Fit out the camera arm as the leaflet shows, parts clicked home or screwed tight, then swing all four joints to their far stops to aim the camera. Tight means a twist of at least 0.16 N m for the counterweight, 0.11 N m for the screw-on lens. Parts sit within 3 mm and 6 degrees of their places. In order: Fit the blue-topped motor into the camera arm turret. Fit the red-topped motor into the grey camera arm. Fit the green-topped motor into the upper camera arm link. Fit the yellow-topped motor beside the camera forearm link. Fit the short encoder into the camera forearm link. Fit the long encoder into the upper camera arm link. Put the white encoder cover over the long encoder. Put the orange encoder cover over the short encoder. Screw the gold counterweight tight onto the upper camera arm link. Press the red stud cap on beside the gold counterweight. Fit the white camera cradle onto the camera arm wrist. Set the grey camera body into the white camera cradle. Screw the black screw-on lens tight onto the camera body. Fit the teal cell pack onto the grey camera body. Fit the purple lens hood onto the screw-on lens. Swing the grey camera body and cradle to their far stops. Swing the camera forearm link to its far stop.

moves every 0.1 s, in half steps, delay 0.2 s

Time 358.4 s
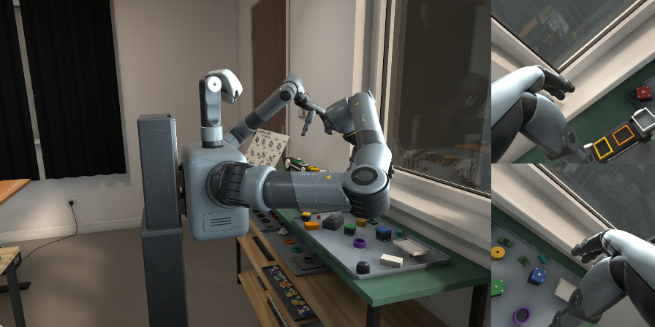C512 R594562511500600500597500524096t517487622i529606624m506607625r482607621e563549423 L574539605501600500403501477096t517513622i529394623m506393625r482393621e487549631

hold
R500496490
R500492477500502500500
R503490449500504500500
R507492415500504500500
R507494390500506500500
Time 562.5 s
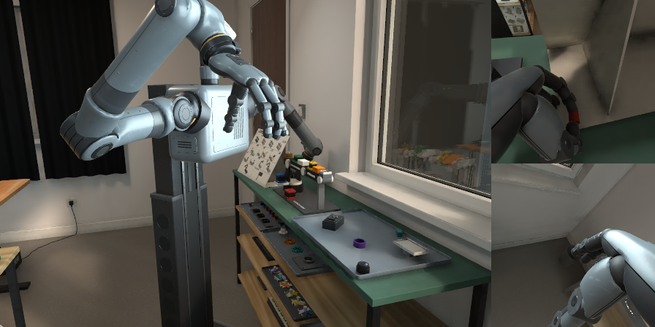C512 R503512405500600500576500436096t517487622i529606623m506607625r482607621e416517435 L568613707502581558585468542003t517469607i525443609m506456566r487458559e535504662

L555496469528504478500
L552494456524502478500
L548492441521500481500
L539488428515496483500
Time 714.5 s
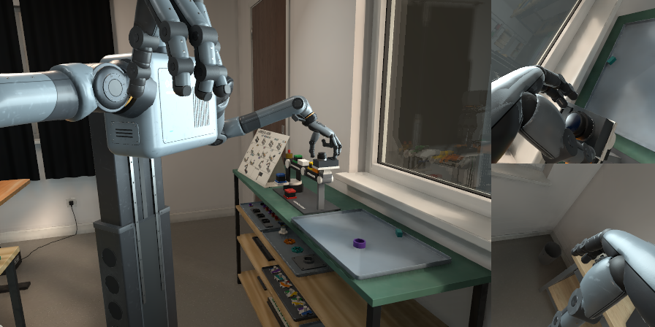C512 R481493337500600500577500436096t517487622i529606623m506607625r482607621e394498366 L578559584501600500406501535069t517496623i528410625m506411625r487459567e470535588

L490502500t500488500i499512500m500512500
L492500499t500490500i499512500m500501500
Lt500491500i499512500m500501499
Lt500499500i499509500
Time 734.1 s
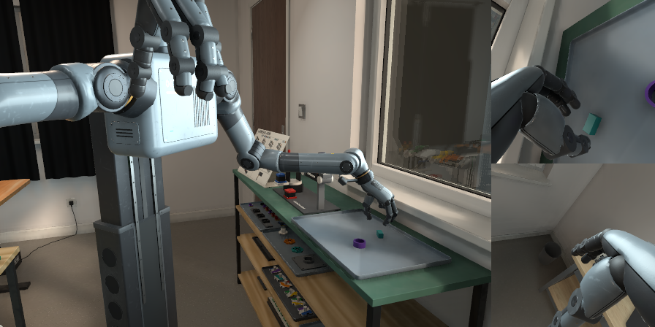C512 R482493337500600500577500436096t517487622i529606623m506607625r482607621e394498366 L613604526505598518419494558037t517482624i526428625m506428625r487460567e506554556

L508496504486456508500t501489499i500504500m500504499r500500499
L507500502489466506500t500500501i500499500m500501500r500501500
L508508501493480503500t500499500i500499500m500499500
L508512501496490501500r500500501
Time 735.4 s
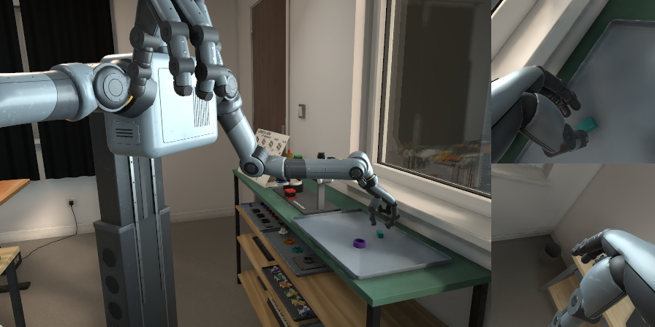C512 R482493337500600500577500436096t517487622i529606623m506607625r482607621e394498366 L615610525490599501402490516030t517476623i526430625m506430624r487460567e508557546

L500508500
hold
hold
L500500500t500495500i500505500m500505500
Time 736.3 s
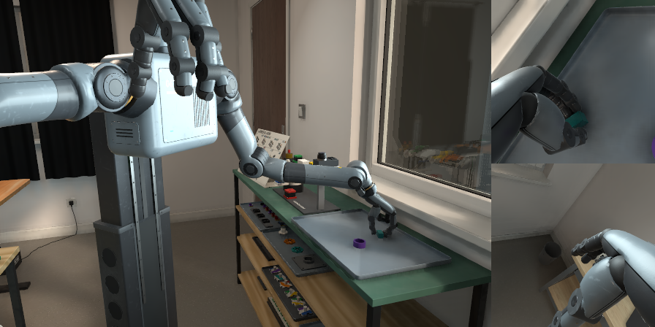C512 R482493337500600500577500436096t517487622i529606623m506607625r482607621e394498366 L614616525490599501402490516021t517472623i525435625m506434624r487460567e508557545

Lt500496500i499506500m500505500
Lt500501500i500504500m500505500
Lt501489497i500506498m500505498r500500499
L500498500t503475491i499511495m500510495r500500497
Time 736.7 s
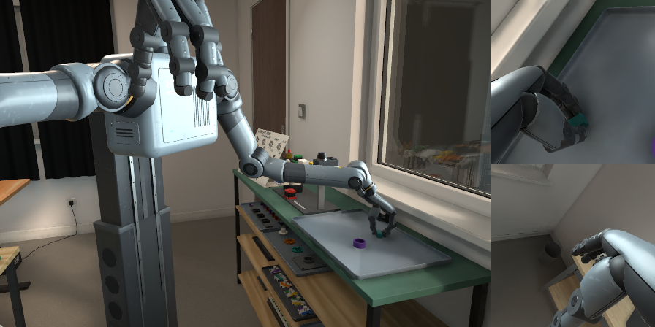C512 R482493337500600500577500436096t517487622i529606623m506607625r482607621e394498366 L614616525490599501402490516014t517470624i525439625m506439625r487460567e508557545

L500476500t504465484i499515493m500513492
L500450500t504467485i499516493r500500497
L501418502t504468486i499518493m500516492r500500497
L500394503r500500497
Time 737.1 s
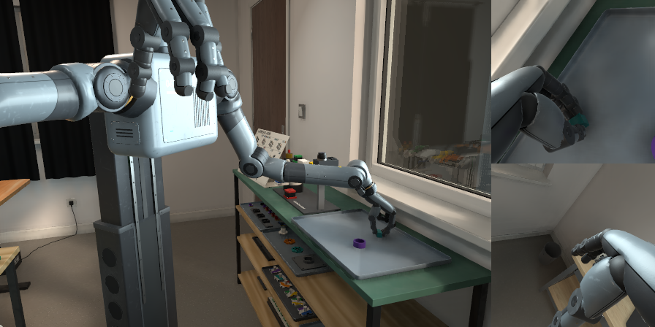C512 R482493337500600500577500436096t517487622i529606623m506607625r482607621e394498366 L614614525490599501402490516010t517468623i525441625m506441624r487460565e507557545

L496382511501498502500r500500497
L489382524501496502500
L481386543500492500500r500500497
L473396560500488500500
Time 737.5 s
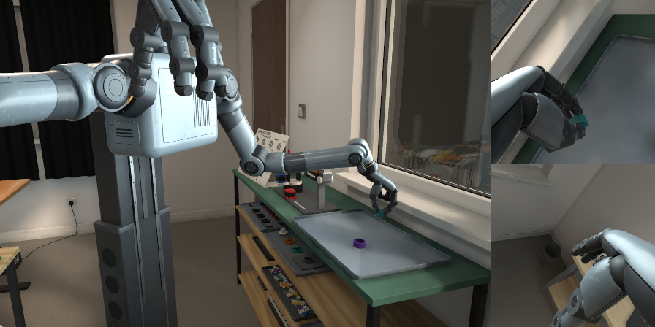C512 R482493337500600500577500436096t517487622i529606623m506607625r482607621e394498366 L614594526490600502402490515010t517467623i525440625m506441625r487460561e508556548

L466414579501484502500
L458430592500482503500r500499498
L454444603500480503500
L454454609501478502500
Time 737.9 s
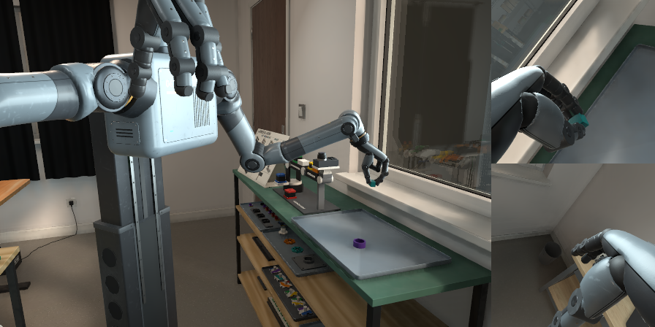C512 R482493337500600500577500436096t517487622i529606623m506607625r482607621e394498366 L609572538491600501401491507010t517467623i525440625m506441625r487460558e507554554

L452460610501478502500m500516491r500498499
L451460608501478502500
L452460607500480500500
L456462602500480500500
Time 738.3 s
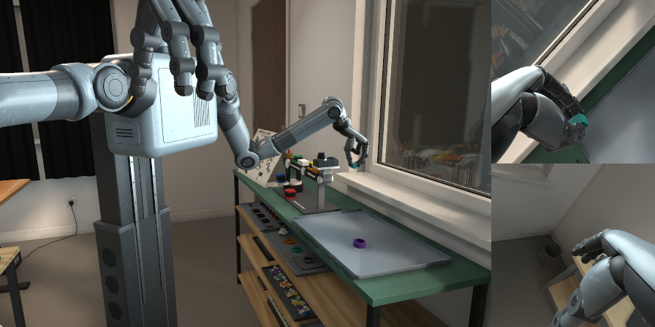C512 R482493337500600500577500436096t517487622i529606623m506607625r482607621e394498366 L599561560490600499401490492010t517467623i525440625m506441625r487458557e500554562

L462468584501484502500
L473478562501488502500
L485500535501492502500
L494518515
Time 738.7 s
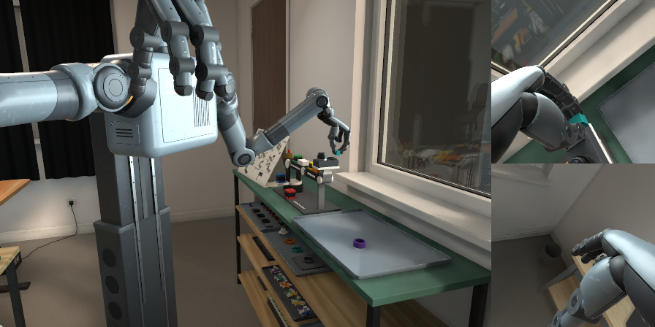C512 R482493337500600500577500436096t517487622i529606623m506607625r482607621e394498366 L589554581490600498403490478010t517467623i525440625m506441624r486457556e496552567

L500518503
hold
hold
hold
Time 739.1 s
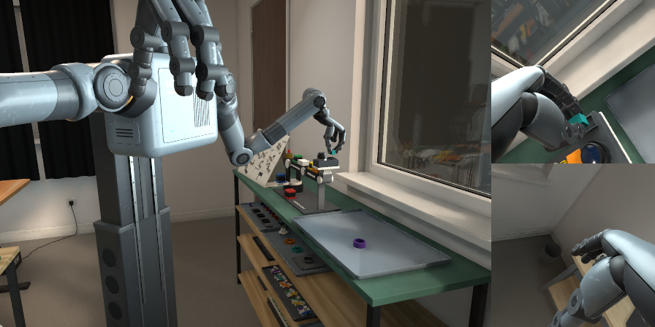C512 R482493337500600500577500436096t517487622i529606623m506607625r482607621e394498366 L587555586490599498404490475010t517467623i525440625m506441624r486457556e494552568

L499504498502502496500
L499510496504502492500
L499514496502502493500
L499516496502502496500
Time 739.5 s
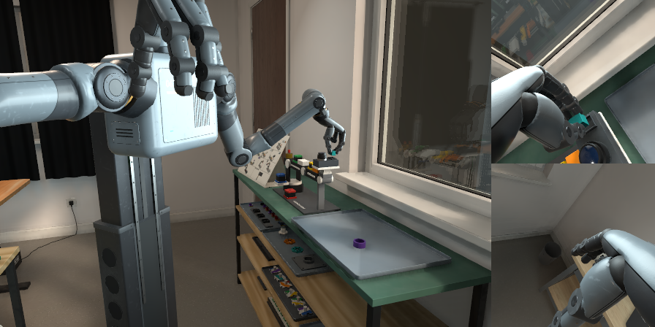C512 R482493337500600500577500436096t517487622i529606623m506607625r482607621e394498366 L587556586492600499403492475010t517467623i525440625m506441624r486457556e493552568

L499516498
L500514500
hold
L500504500
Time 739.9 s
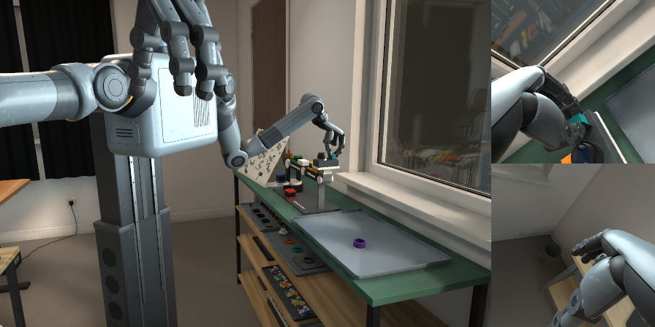C512 R482493337500600500577500436096t517487622i529606623m506607625r482607621e394498366 L587559585495600500403495476010t517467623i525440625m506441624r486457556e490554566

hold
hold
L500512500
L500522500
L500530500
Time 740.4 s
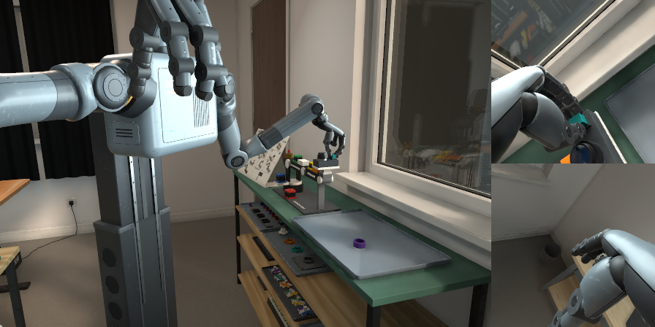C512 R482493337500600500577500436096t517487622i529606623m506607625r482607621e394498366 L588559585495600500403495476010t517467623i525441625m506441624r486457556e490554566

L498536501
L498536501
L500534500
L501522502
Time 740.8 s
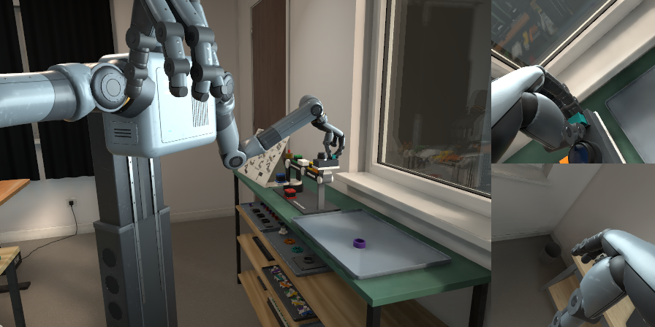C512 R481493337500600500577500436096t517487622i529606623m506607625r482607621e394498366 L587560585497600501403497476009t517467623i525441625m506441624r486457556e489554565

L501510502
L500500500
L500494500
L500492500
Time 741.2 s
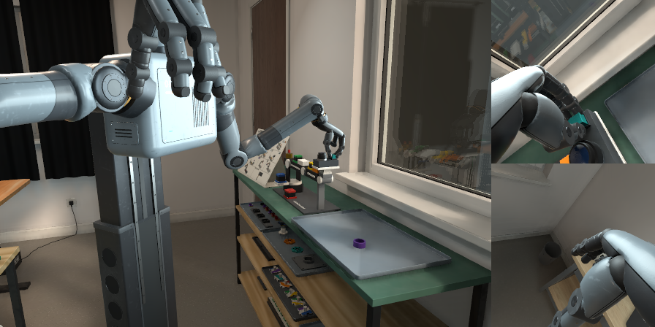C512 R481493337500600500577500436096t517487622i529606623m506607625r482607621e394498366 L587560585495600500403495476010t517467623i525441625m506441624r486457556e489554566

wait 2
L500496500t502483495i499509497m500508497
L503500500t500499500i500501500m500501500
L503500500t500501500i500499500m500499500
Lt500501500i500498500m500498500
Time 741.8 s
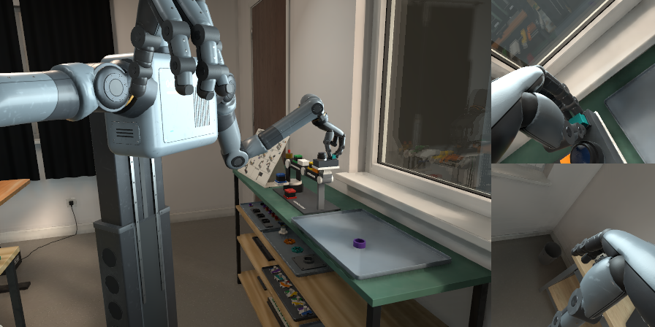C512 R482493338500600500577500436096t517487622i529606623m506607625r482607621e394498366 L588560585495600500403495476011t517468623i525441625m506441624r486457556e490554566

Lt500501499i500497499m500497499
Lt500501500i500497500m500497500
Lt500502499i500496500m500497500
hold
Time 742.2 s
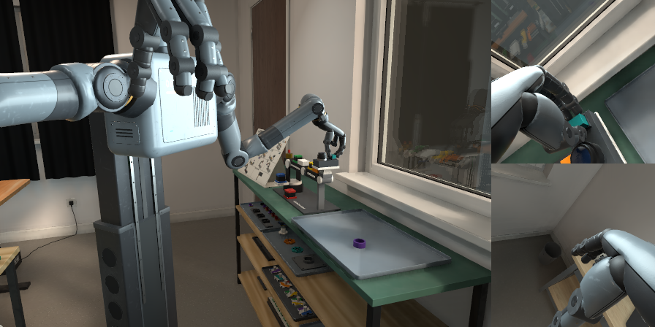C512 R482493337500600500577500436096t517487622i529606623m506607625r482607621e394498366 L588560585495600500403495476016t516471623i525438625m506438624r486457556e490554566

hold
Li500498500r500501502
Lt500500501i500499500m500499500r500501504
hold
L500498500r500501502
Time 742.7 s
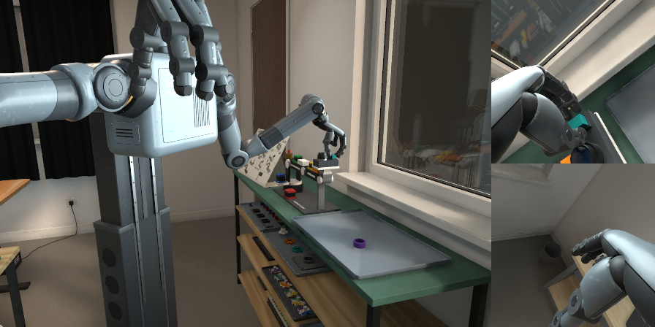C512 R482493337500600500577500436096t517487622i529606623m506607625r482607621e394498366 L588560585494600500403495476021t516472623i525435625m506436624r486457557e490554566

L500482500
L500464500r500501501
L500458500r500501504
L500462500r500501505
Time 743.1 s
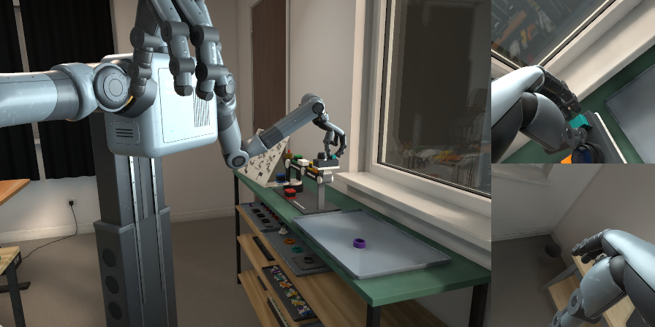C512 R482493337500600500577500436096t517487622i529606623m506607625r482607621e394498366 L588558585494600500403495476021t516473624i525434625m506435624r487459560e491553566

L500478500r500501505
L500492500r500500503
hold
hold
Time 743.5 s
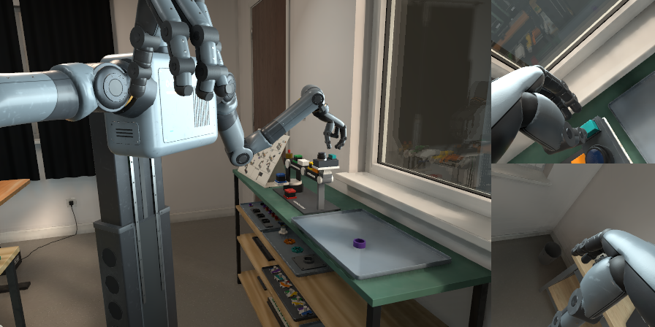C512 R482493337500600500577500436096t517487622i529606623m506607625r482607621e394498366 L588551585495600500403495476021t516473624i525434625m506435624r487460565e494552568

L501500492t500505500i500495500m500494500
L501504482500502500500t500511500i501489500m500488500
L502522460500506500500t500515500i501485500m500484500
L501542438500508500500
L503558418500510497500
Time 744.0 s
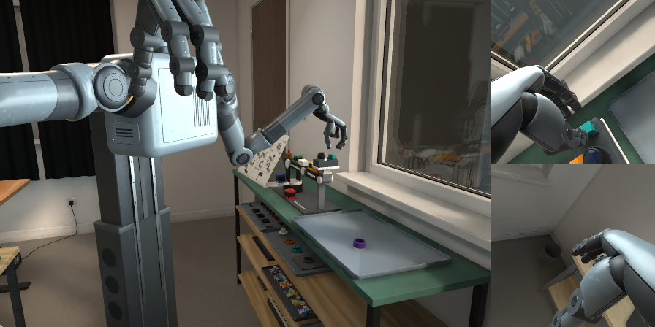C512 R482493337500600500577500436096t517487622i529606623m506607625r482607621e394498366 L588551584495600500403495477030t516476624i526430625m506430624r487460566e494552567

L504568405500512497500
L503572401499512498500
L504572402499512498500
L504572402498512497500
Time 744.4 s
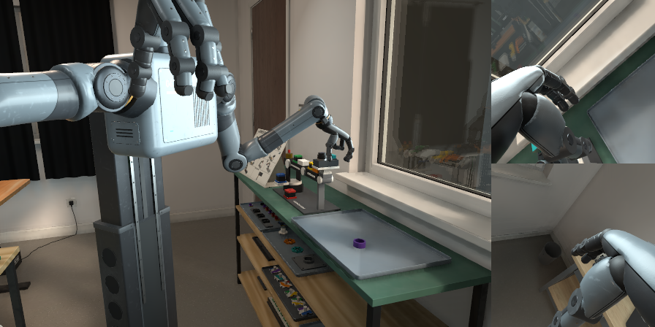C512 R482493337500600500577500436096t517487622i529606623m506607625r482607621e394498366 L589562567496600501401496484053t516488624i527419625m506418624r487460566e488557561

L504572402498512497500
L504572402500512497500
L504572399500514497500
L504572399498514497500e492504486
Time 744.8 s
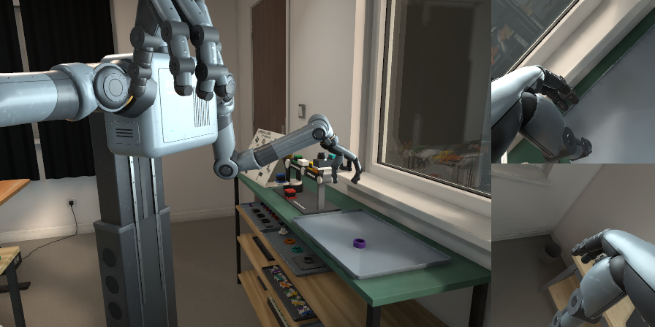C512 R482493337500600500577500436096t517487622i529606623m506607625r482607621e394498366 L590578546497600500400497492053t516488624i527419625m506418624r487460566e483561553

L504572402498512497500e499500496
L503570408499512498500e502504483
L503564413499512498500e509504485
L502552432499508498500e511500501
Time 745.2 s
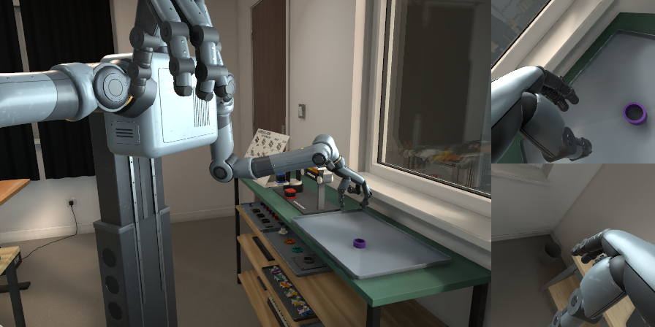C512 R482493337500600500577500436096t517487622i529606623m506607625r482607621e394498366 L591593524499600501400499502053t516488624i527419625m506418624r487460566e481562549

L501538456499504498500e510500503
L501520479e504500499
hold
hold
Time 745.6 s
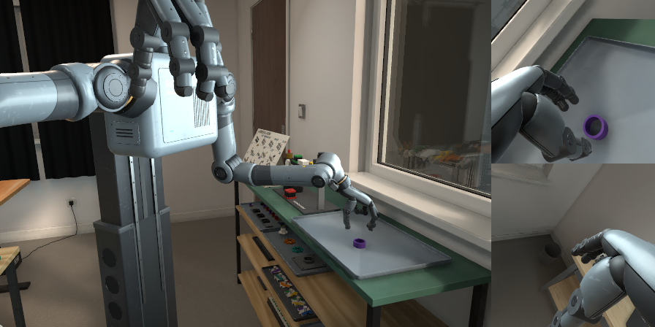C512 R482493337500600500577500436096t517487622i529606623m506607625r482607621e394498366 L591605509500600501400500508053t516488624i527419625m506418624r487460566e484562547

hold
L500522503500498500500
L500544503500496500500
L500552500500496500500
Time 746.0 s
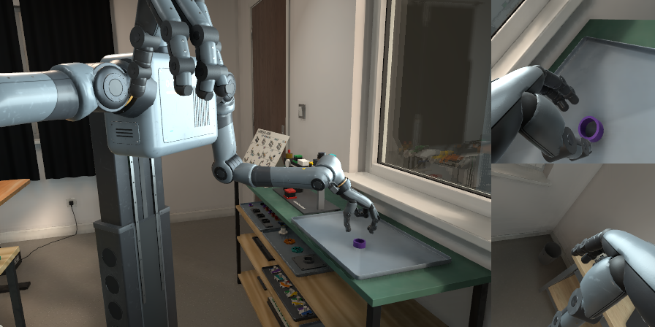C512 R482493337500600500577500436096t517487622i529606623m506607625r482607621e394498366 L591606509500600500400500508053t516488624i527419625m506418624r487460566e484562547

L500544500
L500526500
L498510501
hold
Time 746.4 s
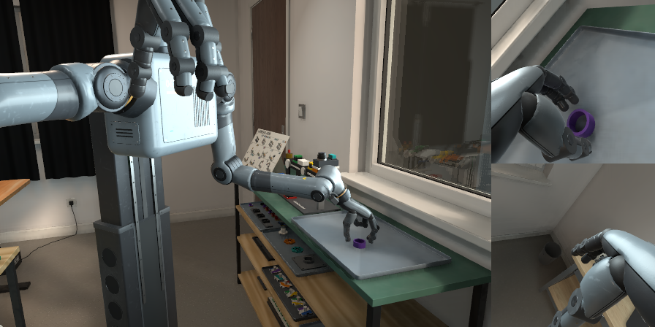C512 R482493337500600500577500436096t517487622i529606623m506607625r482607621e394498366 L591615509500600500400500506053t516488624i527419625m506418624r487460566e483563545

hold
L502500499t501495500i500503500m500503500
Lt501490500i499508500m500508500
Lt500486500i499512500m500512500
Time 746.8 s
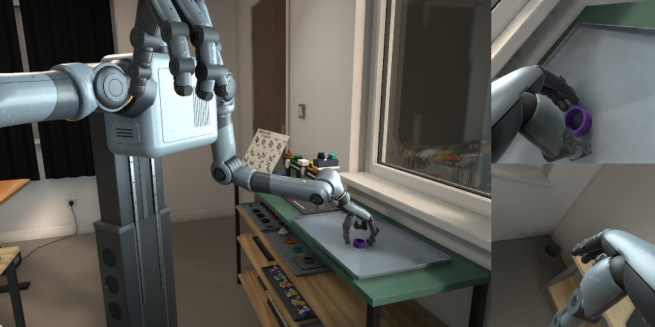C512 R482493337500600500577500436096t517487622i529606623m506607625r482607621e394498366 L591617509500600500400500506053t516488624i527419625m506418624r487460566e483563544

Lt500488500i499512500m500512500
Lt500494500
Lt501490497i500505498m500504498r500500499
Lt503476492i499510497m500508496r500500497
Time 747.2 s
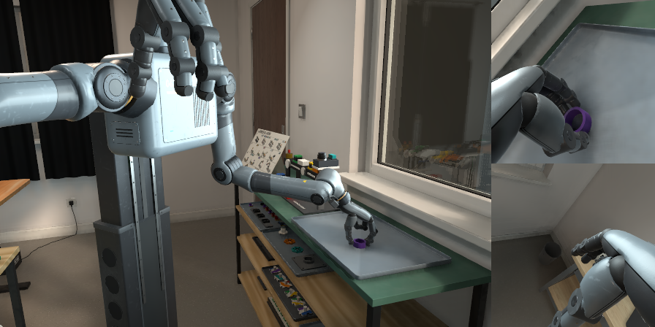C512 R482493337500600500577500436096t517487622i529606623m506607625r482607621e394498366 L591617509500600500400500506033t516478624i526428625m506428625r487460566e483563544

L500498500t504465487i499515495m500513494
L500480500t504468489r500500497
L499458506t504468488i499518495m500517494r500500497
L496436527
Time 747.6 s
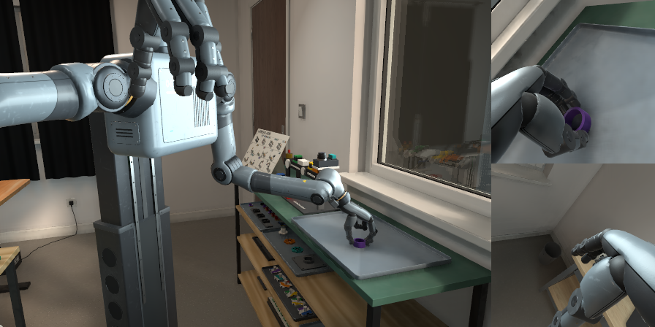C512 R482493337500600500577500436096t517487622i529606623m506607625r482607621e394498366 L591616509500600500400500506030t517475623i526429625m506428624r487460564e483563544

L489422547r500500497
L487414567r500500497
L484414579
L482414586r500499498
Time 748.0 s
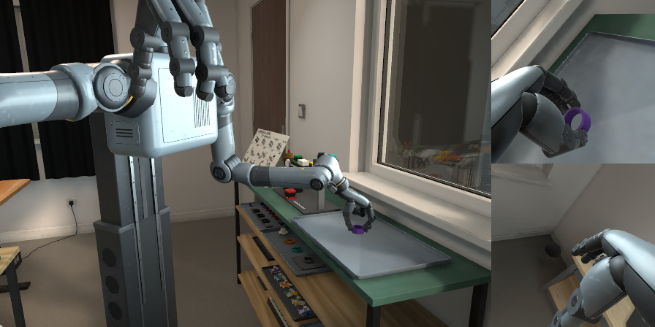C512 R482493337500600500577500436096t517487622i529606623m506607625r482607621e394498366 L590604514500600500400500506030t516475623i526429624m506428624r487460561e482562549

L483414588
L483414588500502500500
L483416588r500499499
L482416589
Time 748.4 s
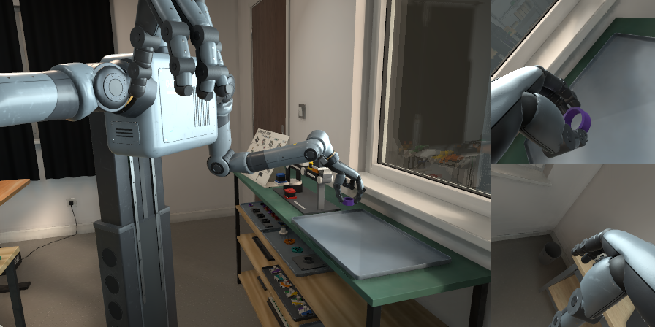C512 R482493337500600500577500436096t517487622i529606623m506607625r482607621e394498366 L587586532501600500400501506030t516475623i526429624m506428624r487459558e478558559

L482416589501500502500
L483416588
L483416588
L483416588501502502500
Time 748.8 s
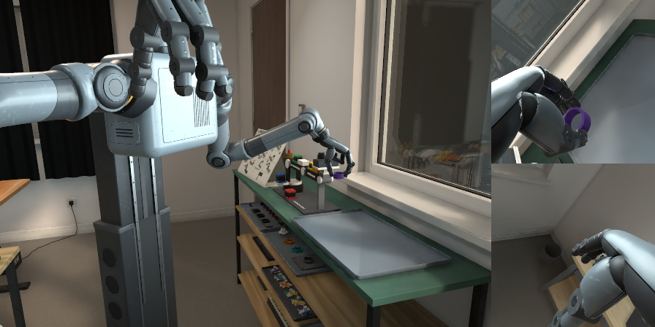C512 R482493337500600500577500436096t517487622i529606623m506607625r482607621e394498366 L583567551501600500400501507030t516475623i526429624m506428624r487458557e476553569

L482418586
L484428582
L486444572
L490478554
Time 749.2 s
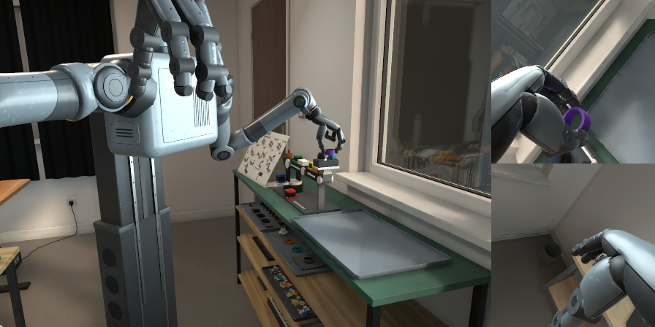C512 R482493337500600500577500436096t517487622i529606623m506607625r482607621e394498366 L579549570501600500400501508030t516475623i526429624m506428624r487458557e478547577

L493514539
L496538521
L499544508
L498530501
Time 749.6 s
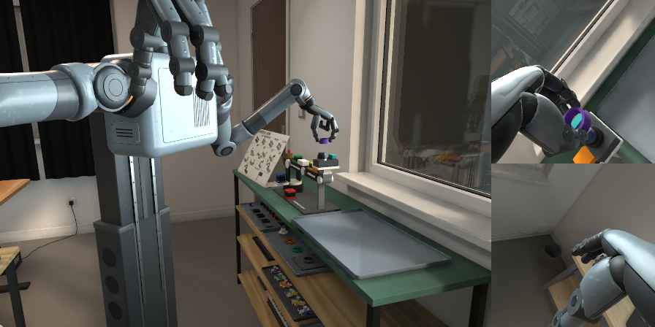C512 R482493337500600500577500436096t517487622i529606623m506607625r482607621e394498366 L576544582500600500400500508030t516475623i526429624m506428624r487458557e478545579

hold
hold
hold
L498508501
